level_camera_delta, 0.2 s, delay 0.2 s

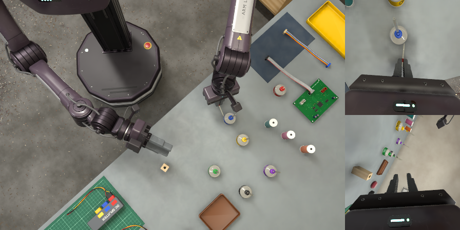R -17 854 23, 90 12 -42, 32 -84 44, 24. L 169 975 198, 7 98 -19, -93 0 -36, 4. Camera 994, 0 99 15, 100 0 0

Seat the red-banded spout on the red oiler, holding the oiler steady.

R500499501 L494450490491516498496
